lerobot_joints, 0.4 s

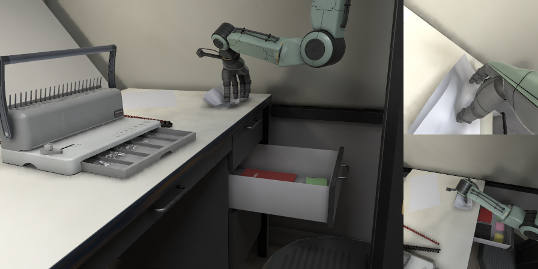R joints 18 -1 102 -36 -89 70, 452 -246 334, 1 -2 -100, -4 -100 2, 91, tips 20 4 151, 27 108 151, 5 121 150, -16 115 145. Torso joints 649. Camera -13 1172 619, 37 -89 -27, -92 -38 -3
{"j1.pos": 18.5, "j2.pos": -0.6, "j3.pos": 102.1, "j4.pos": -36.1, "j5.pos": -89.0, "j6.pos": 70.5, "grip.pos": 79, "thumb_x.pos": 20.3, "thumb_y.pos": 4.3, "thumb_z.pos": 150.9, "index_x.pos": 27.0, "index_y.pos": 108.0, "index_z.pos": 151.2, "middle_x.pos": 5.2, "middle_y.pos": 120.7, "middle_z.pos": 149.7, "ring_x.pos": -15.9, "ring_y.pos": 114.7, "ring_z.pos": 145.3, "t1.pos": 649.1}

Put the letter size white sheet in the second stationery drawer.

{"j1.pos": 18.4, "j2.pos": -0.6, "j3.pos": 102.1, "j4.pos": -36.2, "j5.pos": -89.1, "j6.pos": 70.5, "grip.pos": 83, "thumb_x.pos": 19.2, "thumb_y.pos": 0.8, "thumb_z.pos": 149.4, "index_x.pos": 26.9, "index_y.pos": 110.9, "index_z.pos": 149.9, "middle_x.pos": 5.3, "middle_y.pos": 118.0, "middle_z.pos": 149.6, "ring_x.pos": -15.9, "ring_y.pos": 111.5, "ring_z.pos": 145.2, "t1.pos": 649.1}
